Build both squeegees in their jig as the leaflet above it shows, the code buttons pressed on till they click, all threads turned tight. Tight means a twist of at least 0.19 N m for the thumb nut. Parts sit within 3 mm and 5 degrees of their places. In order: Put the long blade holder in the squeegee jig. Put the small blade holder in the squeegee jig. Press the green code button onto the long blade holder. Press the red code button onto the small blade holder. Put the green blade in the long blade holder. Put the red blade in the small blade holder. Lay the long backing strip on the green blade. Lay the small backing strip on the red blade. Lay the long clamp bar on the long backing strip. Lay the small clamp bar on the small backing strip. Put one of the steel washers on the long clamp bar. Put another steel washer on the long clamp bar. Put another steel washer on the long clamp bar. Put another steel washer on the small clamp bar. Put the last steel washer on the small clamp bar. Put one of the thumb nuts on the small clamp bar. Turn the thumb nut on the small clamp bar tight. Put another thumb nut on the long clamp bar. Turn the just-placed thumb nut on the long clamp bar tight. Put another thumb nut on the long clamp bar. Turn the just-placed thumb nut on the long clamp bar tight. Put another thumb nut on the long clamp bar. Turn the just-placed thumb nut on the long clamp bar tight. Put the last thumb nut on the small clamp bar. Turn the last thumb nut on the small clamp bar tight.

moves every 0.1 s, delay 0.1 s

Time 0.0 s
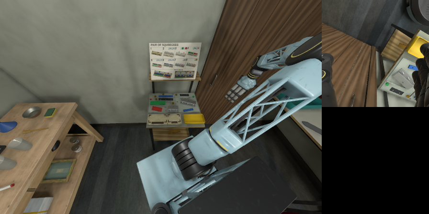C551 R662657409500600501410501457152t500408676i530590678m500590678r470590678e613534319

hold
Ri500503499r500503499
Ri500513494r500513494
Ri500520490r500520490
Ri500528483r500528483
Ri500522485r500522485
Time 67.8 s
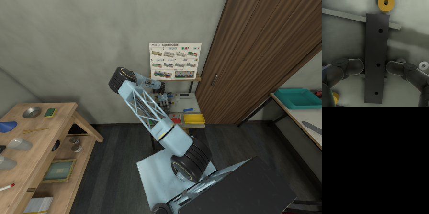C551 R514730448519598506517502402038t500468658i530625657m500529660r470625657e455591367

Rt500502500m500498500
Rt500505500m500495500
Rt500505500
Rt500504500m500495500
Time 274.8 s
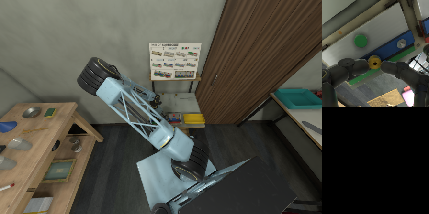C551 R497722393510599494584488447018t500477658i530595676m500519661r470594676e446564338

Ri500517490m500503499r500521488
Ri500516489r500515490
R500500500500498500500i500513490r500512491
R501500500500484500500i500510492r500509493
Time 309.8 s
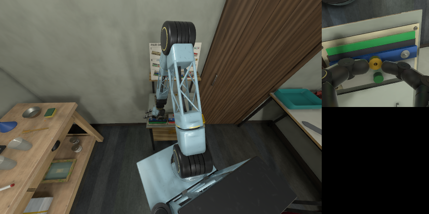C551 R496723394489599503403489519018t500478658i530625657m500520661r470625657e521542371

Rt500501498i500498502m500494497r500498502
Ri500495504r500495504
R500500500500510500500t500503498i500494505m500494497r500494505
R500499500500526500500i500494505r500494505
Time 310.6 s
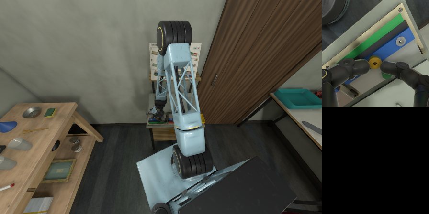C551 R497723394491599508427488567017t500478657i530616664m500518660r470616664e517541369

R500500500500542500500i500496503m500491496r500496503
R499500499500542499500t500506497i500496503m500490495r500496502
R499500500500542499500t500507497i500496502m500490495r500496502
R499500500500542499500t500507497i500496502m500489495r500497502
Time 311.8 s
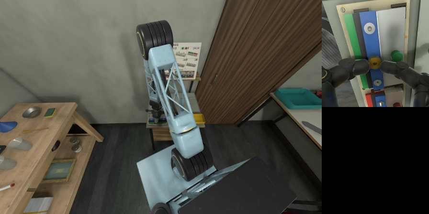C551 R497723393501599512516488598016t500478658i530602673m500518661r470601673e499541363

R499500500500532499500i500495502r500495502
R499500500500534499500
R499500500500534499500t500510495i500497501e454510480
R500500500500534500500i500498501m500484491r500499501e456512480
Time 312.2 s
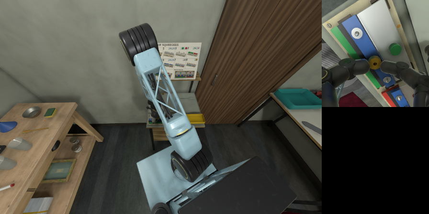C551 R497723393506599509555489583016t500478658i530596675m500518661r470595676e486542357

R500500501500530500500
R500501501501519499500t500510495
R500501501
hold
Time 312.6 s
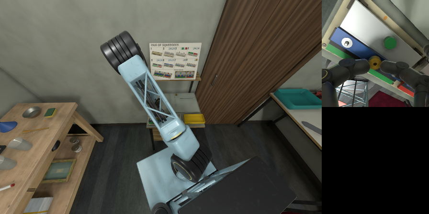C551 R497723393509599507580489558016t500479658i530595676m500518661r470595676e471547350

hold
R501501500500514500500t500509495m500485491
R501501500500529500500
R500500500500536499500m500486492
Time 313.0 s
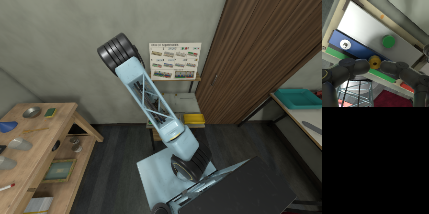C551 R497723393509599506587489548015t500479658i530595676m500517661r470595677e468548349

R499500500500537499500
R499500500500537500500
R500500500500534500500
R500501500500522499500e484514493
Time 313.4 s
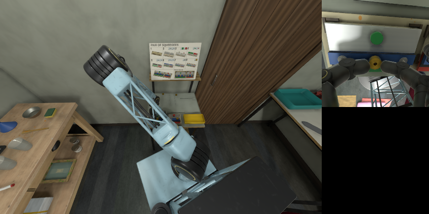C551 R497723393511599500599489498016t500479658i530595676m500519661r470595677e455556342

R500501500500509499500
hold
Rm500484490
R500500500500503500500
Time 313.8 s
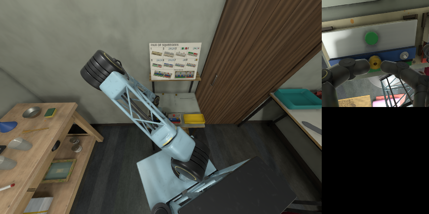C551 R497723393511599498598489485016t500479658i530595676m500519661r470595677e451559341

R500500500500518500500
R500500500500532500500
R500500500500528500500m500485492e487513496
R500500500500513500500m500484491
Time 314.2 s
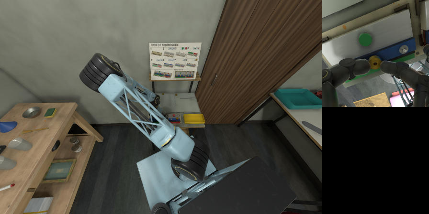C551 R497723393510599495590489457015t500479658i530595676m500518661r470595677e449562340

hold
hold
Rt500505497m500490495
Rt500501499m500498499
Rt500499500m500501500
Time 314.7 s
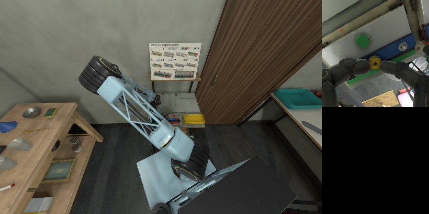C551 R497723393510599495587489453015t500479658i530595676m500518661r470595677e447564340

hold
Rt500498500m500502500
Rt500497500i500508496m500503500r500509496
Rt500496500i500517491m500504499r500517491
Ri500517491r500521487
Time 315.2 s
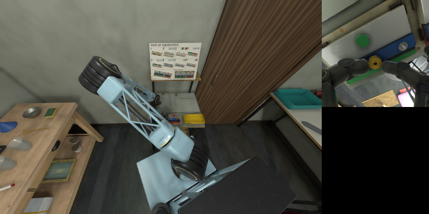C551 R497723393510599494587489452020t500477658i530599674m500521661r470600675e447564339

Ri500516489r500517488
Ri500514489r500513489
Ri500511491r500509493
hold
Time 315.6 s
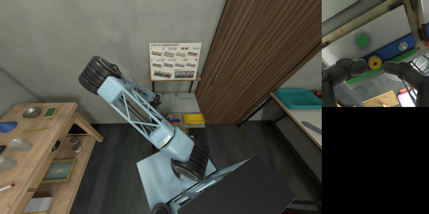C551 R497723393510599494587489452025t500475658i530619661m500523660r470620661e447564339

Ri500504497
Rr500501499
hold
R500497502500499500500
R499489505500495500500
R497485512501487501500t500501500m500499500
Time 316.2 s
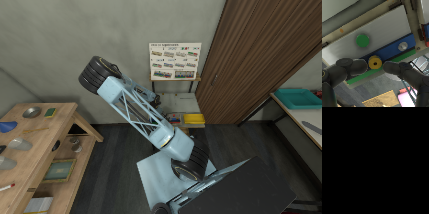C551 R497723393510599495587489453025t500474658i530625657m500523660r470624657e447564339

R497490522502474502500
R497499531502464502500
R497502536502459501500
R496502536503458500500
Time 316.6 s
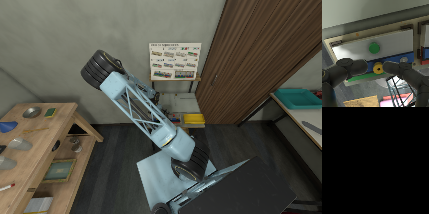C551 R495719401509600500598491484023t500475658i530625657m500522660r470625657e453559342

R496501535504457500500e525492521
R496501536504457499500e527492521
R497502536504458498500e528493523
R497502536504458497500e530494524
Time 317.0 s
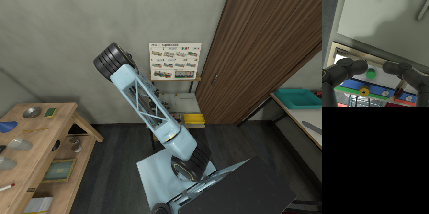C551 R494720416508599509590489543023t500475658i530625657m500522660r470625657e462556351

R497502536504458496500e530495523
R496501536505458495500e531496522
R496501535505458494500e530498522
R497501536505458493500e529500522
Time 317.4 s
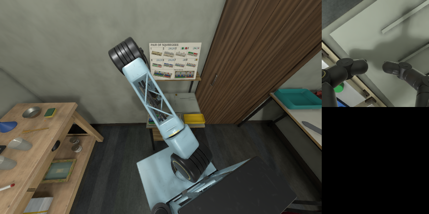C551 R492720430506598516554483582023t500475658i530625657m500522660r470625657e473555360

R497502536505459493500e528502522
R497502536505459492500e526504521
R497502535506459490500e524506519
R496502536506459489500e521508518
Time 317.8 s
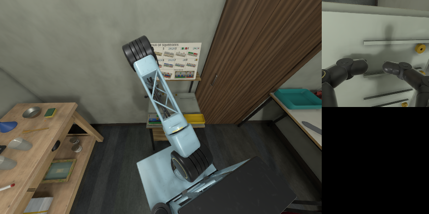C551 R490721447503596527489474596023t500475658i530625657m500522660r470625657e483556368

R496503536506460488500
R497503535506461488500
R497502534506462487500
R498501531506465488500
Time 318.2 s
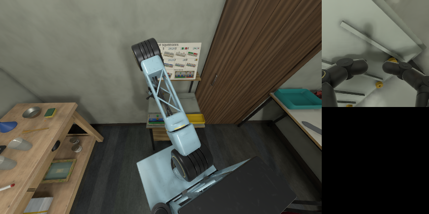C551 R489722462502593536434474570023t500475658i530625657m500522660r470625657e490560375

R498502523505474490500
R499501515503484494500
R499500506502492497500
hold
